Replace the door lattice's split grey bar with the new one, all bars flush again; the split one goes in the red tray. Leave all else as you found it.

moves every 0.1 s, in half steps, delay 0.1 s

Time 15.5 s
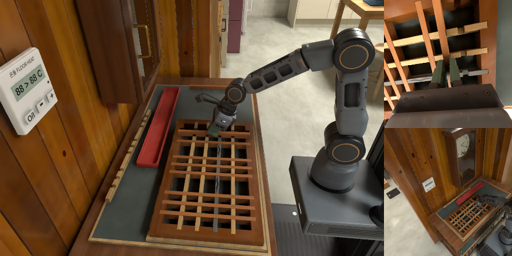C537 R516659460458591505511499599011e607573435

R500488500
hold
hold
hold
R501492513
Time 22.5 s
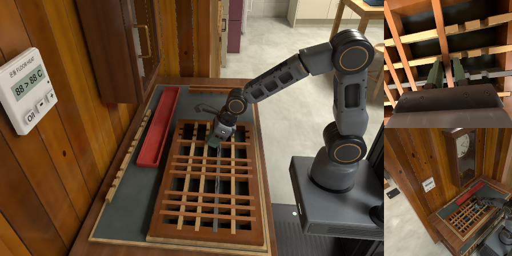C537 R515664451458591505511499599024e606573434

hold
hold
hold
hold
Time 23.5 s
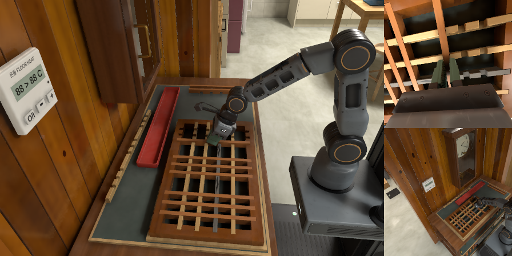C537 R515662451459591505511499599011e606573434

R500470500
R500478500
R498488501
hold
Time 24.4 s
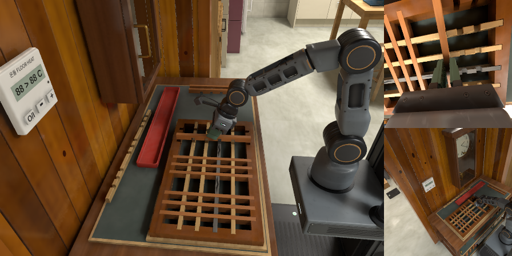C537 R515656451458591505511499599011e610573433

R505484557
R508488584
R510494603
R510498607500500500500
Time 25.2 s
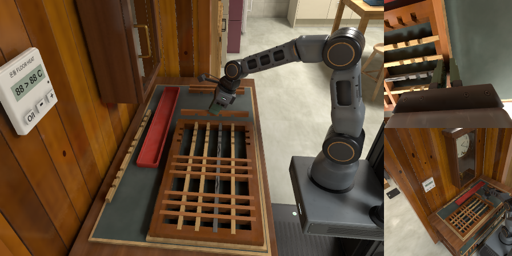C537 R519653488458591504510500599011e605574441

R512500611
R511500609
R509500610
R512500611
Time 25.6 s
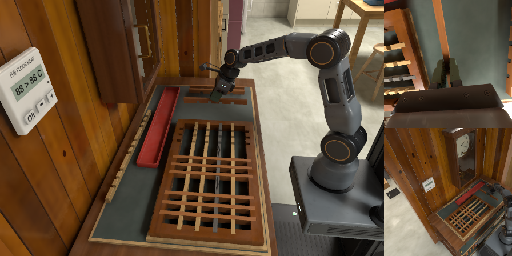C537 R521653511458591504510500599011e600578452

R511504609
R511508604
R509524594
R507540580
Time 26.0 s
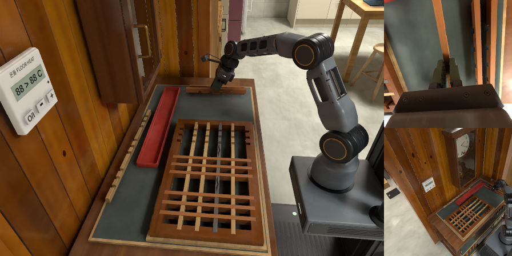C537 R524654534459591504510500599011e595585465

R504548549
R503548521
R502536504
R500526500500500500513
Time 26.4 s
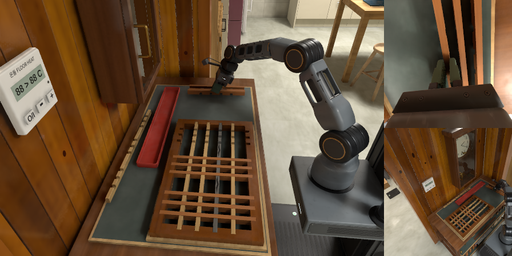C537 R524664543458591505510500599011e592593474

R500514500500500500500
hold
hold
hold
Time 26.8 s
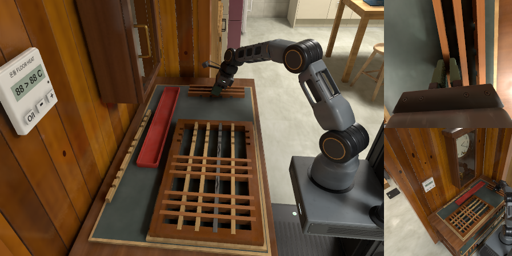C537 R524666543458591505510499599015e591593475

hold
hold
hold
R500484500
R500466496
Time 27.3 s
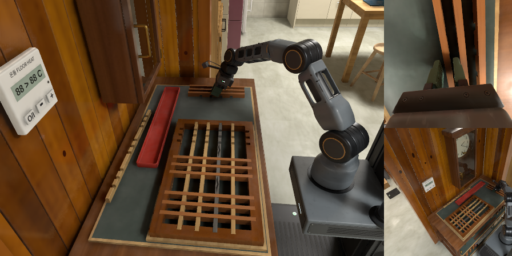C537 R524666543458591505510500599024e591593475

R497450473
R494446446
R491460419
R490480402
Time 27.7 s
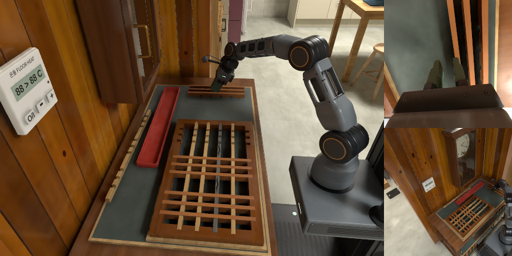C537 R524656535458591505511499599024e593589469

R487494392
R488498389
R488500389
R490500388
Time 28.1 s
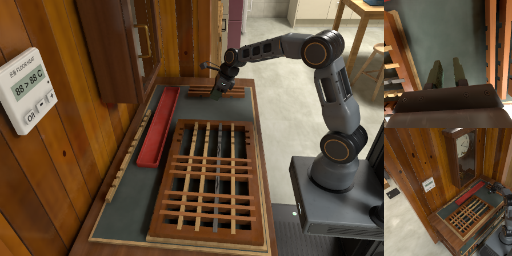C537 R521655513458591505511499599024e597580456

R490500388
R488500389
R488500389
R489500391
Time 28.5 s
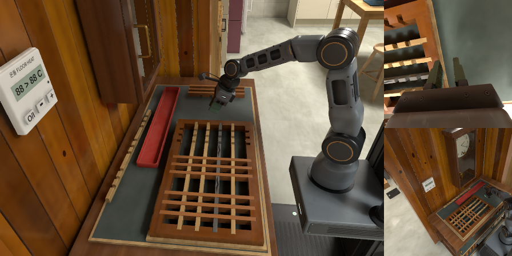C537 R519655489458591505511499599024e603575444

R490500388
R489500391
R488500389
R488498389
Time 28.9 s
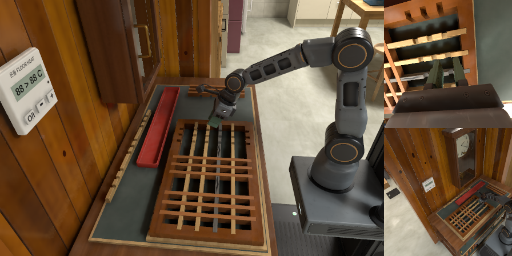C537 R516655466458591505511499599024e608573436

R489500391
R488500389
R489506396
R489508406
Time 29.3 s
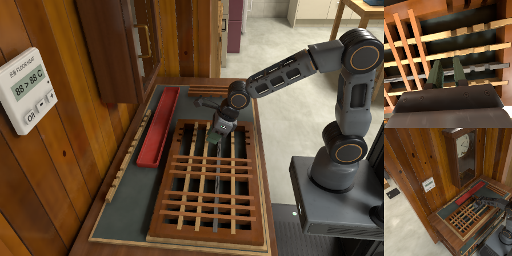C537 R514655442458591505511499599024e611572432

R492514432
R494518457
R498514481
hold
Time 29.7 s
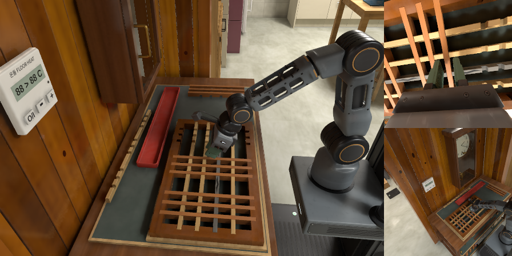C537 R513658430458591505511499599024e608573430

hold
hold
R498512501
R498522501
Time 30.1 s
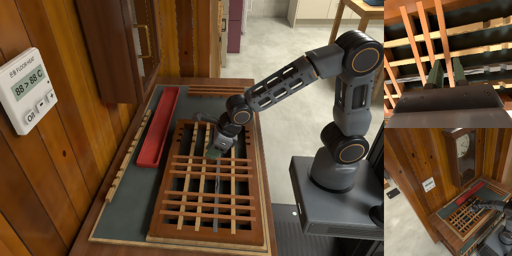C537 R513658429458591505510499599024e608573430

R498528501
R498526501
R498516501
hold
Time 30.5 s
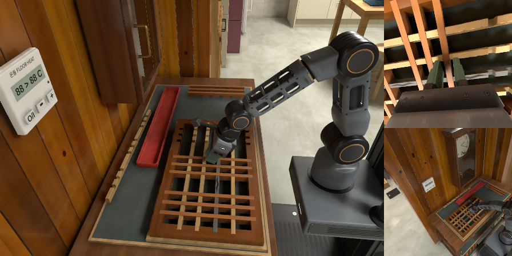C537 R512664430458591505510500599024e605573430

R500500500
R500500500500500500476
hold
R500500500
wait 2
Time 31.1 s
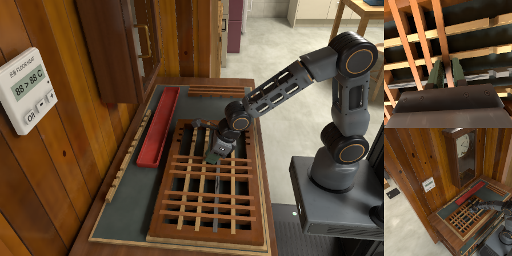C537 R512664430458591505510500599017e605573430

hold
hold
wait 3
R500492500
R500482500
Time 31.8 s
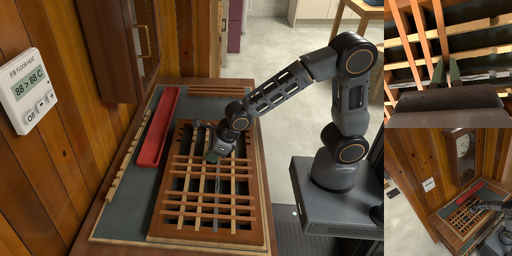C537 R512664430458591505510500599011e605573430

R500474500
R500470500
R500472500
R500478500
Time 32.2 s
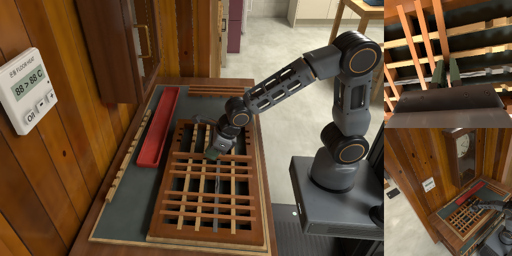C537 R512659430458591505510500599011e607573430

R500488500
hold
hold
hold
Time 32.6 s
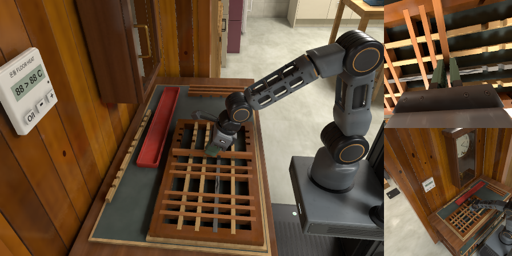C537 R512656430458591505510500599011e609573430

R501490513
R502482530
R504482559
R509488586
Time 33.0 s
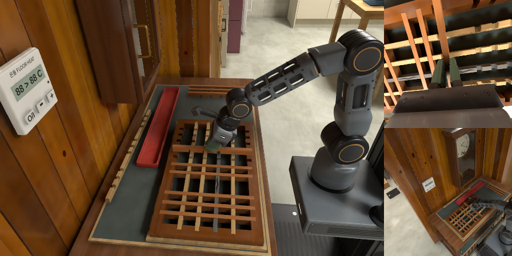C537 R512654434458591505510500599011e610572430

R510494603
R511498609
R512500611
R512500613
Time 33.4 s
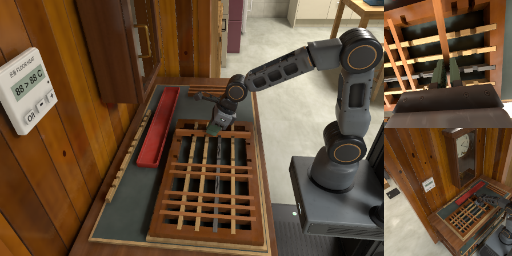C537 R515653455458591504510500599011e610572433

R512500611
R510500612
R510500612
R512500611
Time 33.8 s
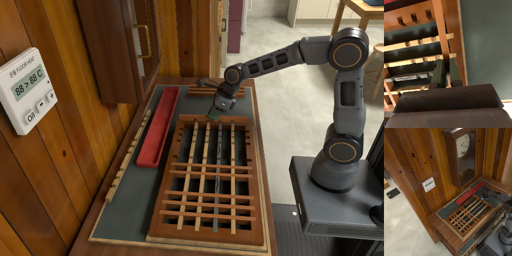C537 R517653479458591504510500599011e607573438

R512500611
R512500611
R509500610
R510500612
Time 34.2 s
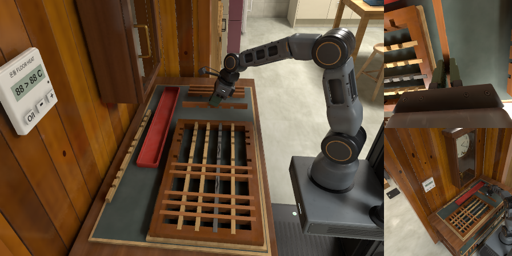C537 R520653502458591504510500599011e601576447

R511504609
R512508606
R510524596
R508538584
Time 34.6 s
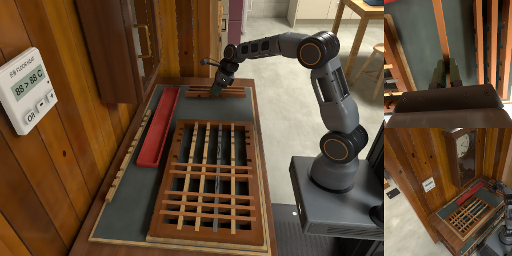C537 R522654525458591504510500599011e596582460

R506548554
R502548523
R499538503
R500526500500500500513
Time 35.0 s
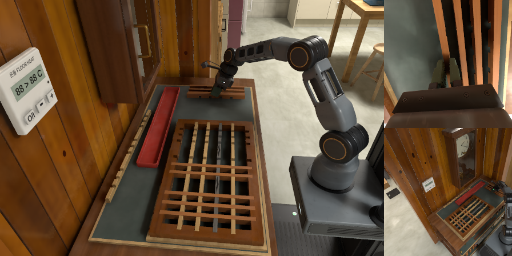C537 R523664535458591505510500599011e592589469

R499512498
hold
hold
hold
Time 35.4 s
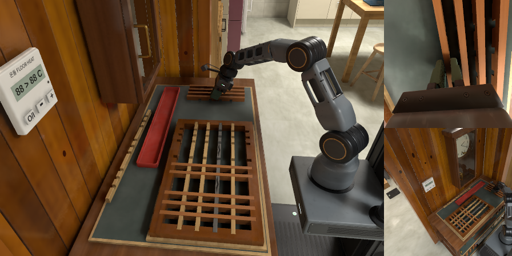C537 R523666535458591505510500599020e592590470

hold
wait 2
R500484500
R500468496
R498452475
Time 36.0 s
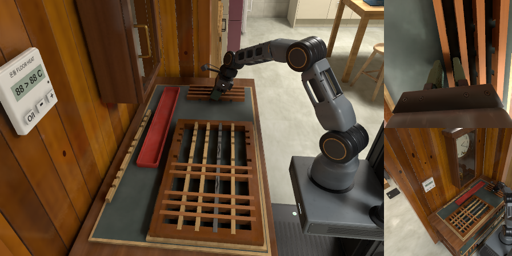C537 R523665535458591504510500599024e592589470

R495446448
R492458418
R491480401
R490494393
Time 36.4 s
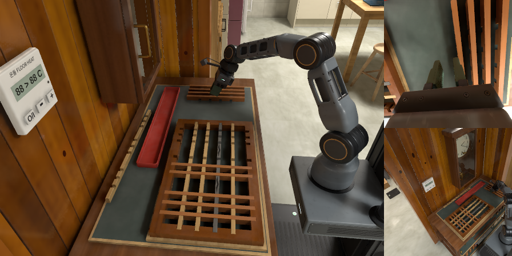C537 R522655525458591505510500599024e595583461

R488498389
R488500389
R488500387
R488500389
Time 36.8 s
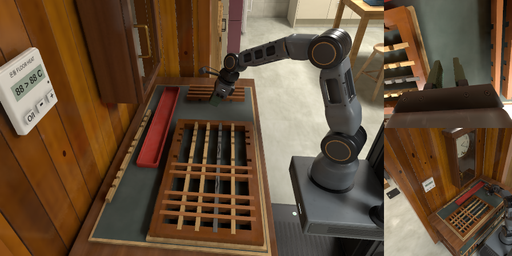C537 R520655501458591505511499599024e600577448

R489500387
R490500388
R488500389
R488500387
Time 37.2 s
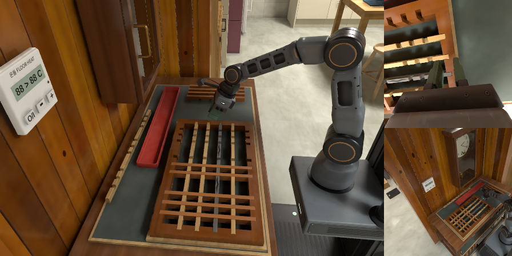C537 R517655478458591505511499599024e606574439

R488500389
R488498389
R488500387
R488500387
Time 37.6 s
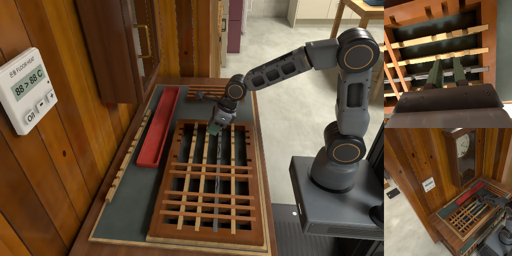C537 R515655454458591505511499599024e610573433

R488502389
R489504396
R489508406
R494516431
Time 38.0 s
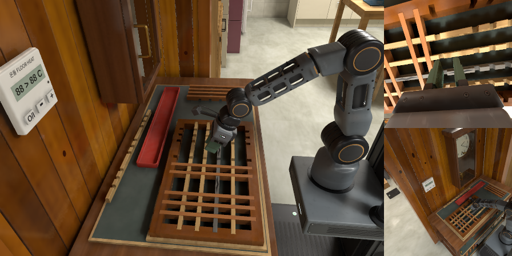C537 R512655429458591505511499599024e608573429

R497518458
R496512482
R498504495
R500500500
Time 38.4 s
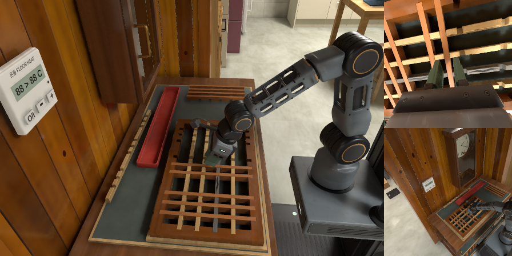C537 R511658421458591505510499599024e606573428

hold
R500502500
R500512500
R500522500
R500528500
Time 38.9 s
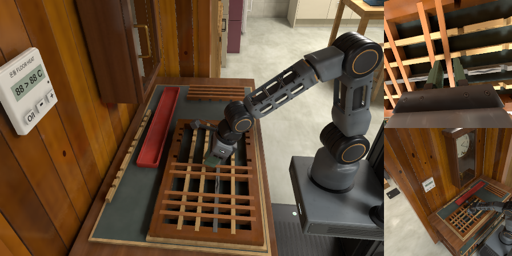C537 R511659420458591505510500599024e606573428

R500528500
R501518502
hold
hold
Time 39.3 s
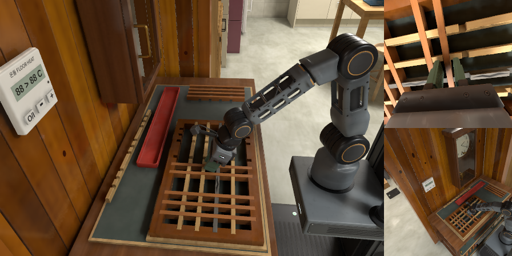C537 R511664420458591505510500599024e603574428

R500500500502500499476
hold
R499500498500500500500
hold
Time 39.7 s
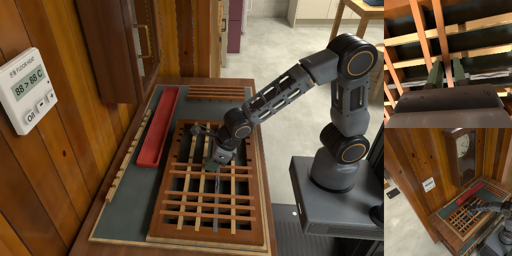C537 R511664421459591505510499599024e603574428

hold
hold
hold
hold
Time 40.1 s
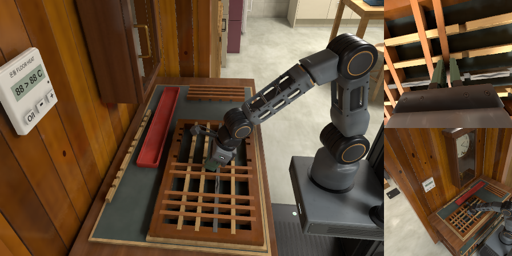C537 R511664420458591505510499599011e603574428

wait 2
R501492502
R501484502
R500474500
R498468501
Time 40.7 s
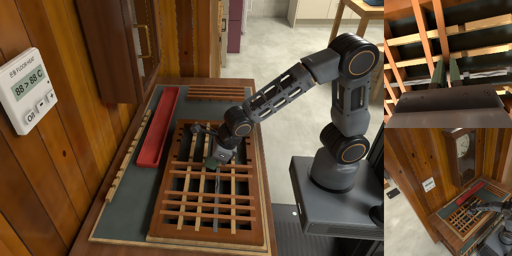C537 R511662421459591505510499599011e604574428

R500470500
R500478500
R500488500
hold
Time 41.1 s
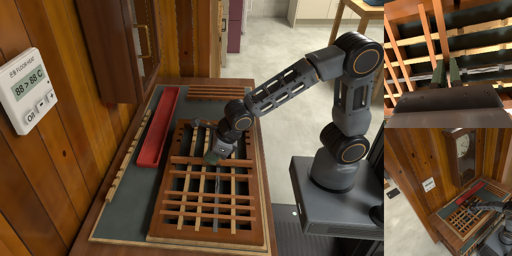C537 R511657421458591505510499599011e607573428

R500500500
hold
R501498502
R501490513
R502484530
R506482559
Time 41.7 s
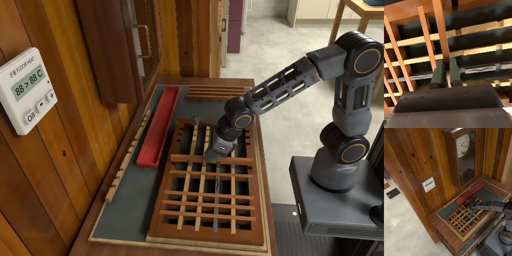C537 R511655423458591505510499599011e608573429

R507488586
R510492603
R511498609
R512500611
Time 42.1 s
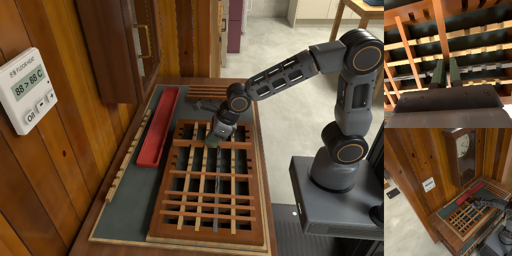C537 R513653441458591504510500599011e611572431

R511500613
R511500613
R511500613
R512500613
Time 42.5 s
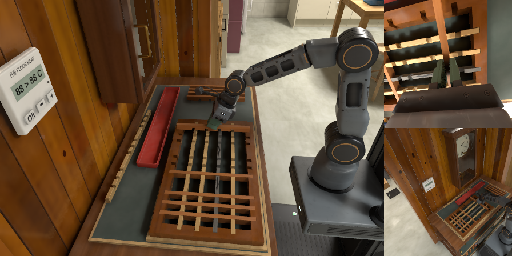C537 R516653464458591504510500599011e610573435

R512500611
R511500613
R511500613
R512500611
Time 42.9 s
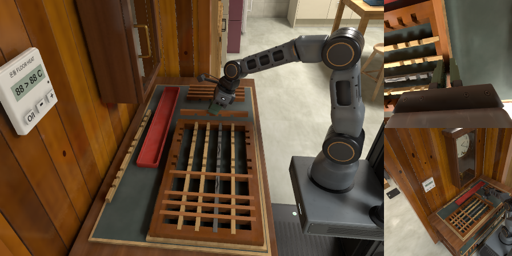C537 R518653488458591504510500599011e605574441

R511500609
R510504612
R511508609
R510524598
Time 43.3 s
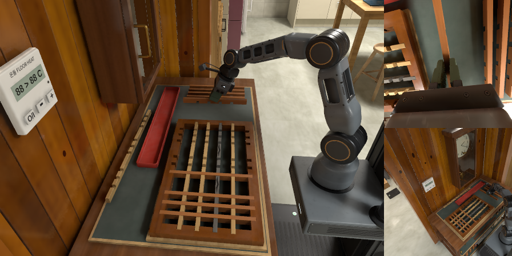C537 R521653511459591504510500599011e599578452

R508538584
R504548553
R502548525
R501538506
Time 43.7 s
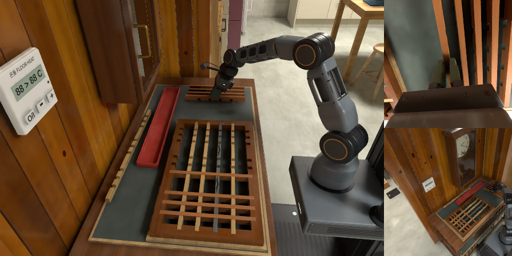C537 R522661526459591505510500599011e594584463

R500526500500500500513
R499514498
hold
R500500500
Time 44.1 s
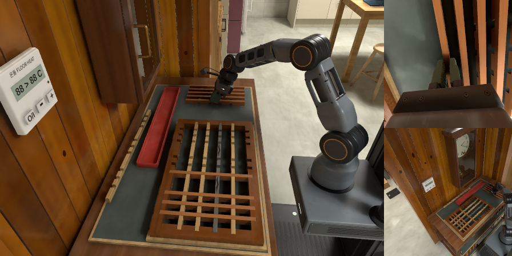C537 R522666526458591505510500599011e593586465

hold
hold
hold
hold
R500484500
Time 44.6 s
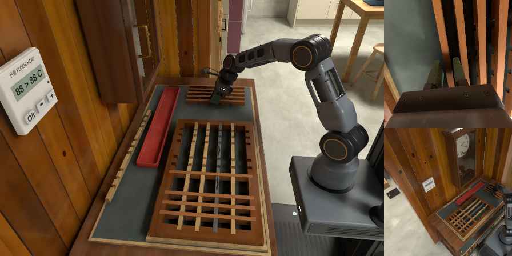C537 R522666527458591505510500599024e593586465

R500468496
R499450472
R494446446
R491458419
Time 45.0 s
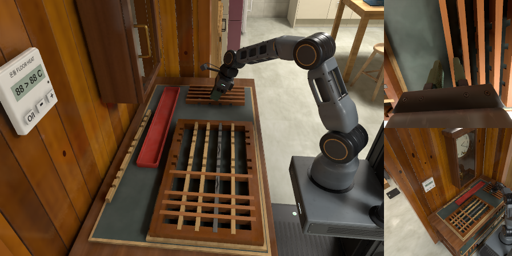C537 R522659523458591505510499599024e594584462

R491482401
R488494389
R488498389
R488500389
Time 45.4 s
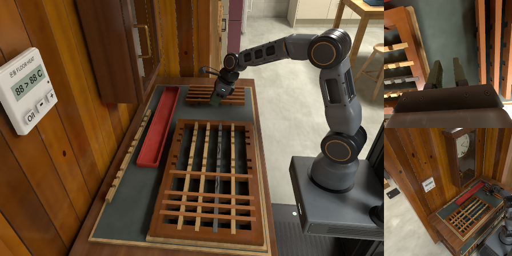C537 R519655502458591505510499599024e600577450

R489500387
R489500387
R489500387
R488500389
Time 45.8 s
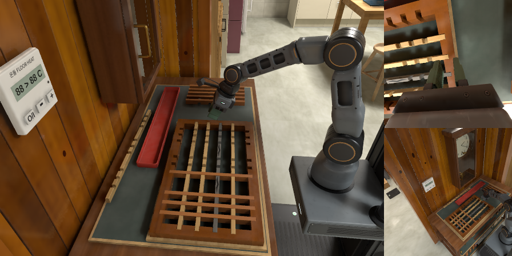C537 R517655478458591505510499599024e605574440

R488500389
R488500387
R489500387
R489500387
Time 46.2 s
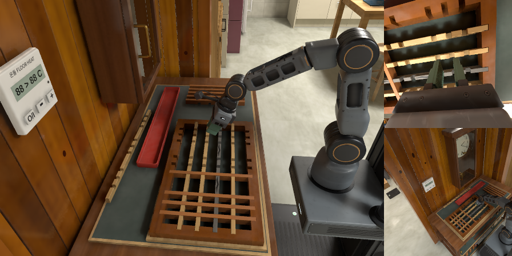C537 R515655454458591505510499599024e609573434

R488500389
R488500389
R488500387
R489504396
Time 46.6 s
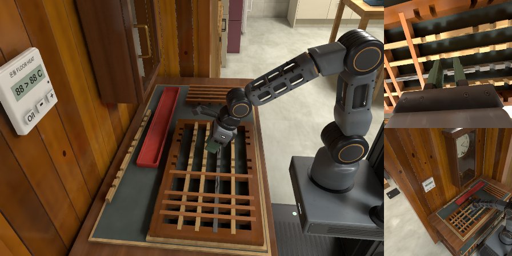C537 R512655430458591505510499599024e610572430

R489510406
R491516430
R494518457
R496512482
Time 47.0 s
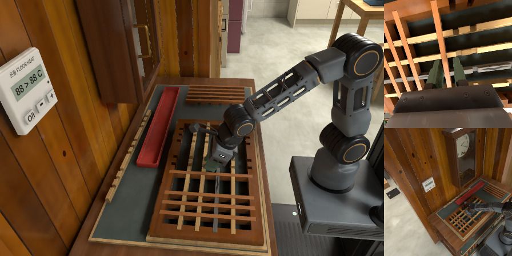C537 R510657413458591505510499599024e606573427

hold
hold
hold
R500512500
